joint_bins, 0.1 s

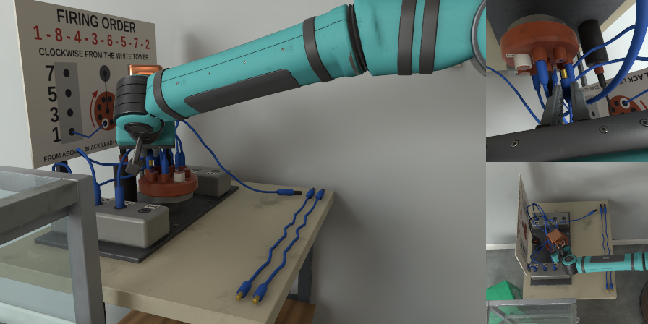R joints 22 19 87 -62 53 87, 824 -475 966, 18 -83 -53, 98 21 1, 13. Camera 571 387 1142, 5 -97 -22, -100 -5 0

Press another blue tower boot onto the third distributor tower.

128 128 128 128 128 128 1
